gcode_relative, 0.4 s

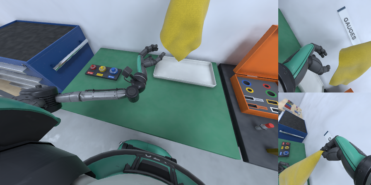R 561 -19 568, 22 38 -90, 45 78 44, 0, tips 15 47 123, 25 53 127, 5 37 120, -10 43 56, -22 42 51. L 514 50 224, 68 -69 25, -71 -70 0, 38, tips 15 -20 124, 23 -73 125, 6 -73 125, -10 -40 66, -22 -39 60. Base. Head 16 49. Camera 135 21 466, 52 18 -83, 27 -96 -4

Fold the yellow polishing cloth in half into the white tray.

T1 G91 G1 X0.0 Y0.0 Z0.0 A0.0 B0.0 C0.0 S0.1
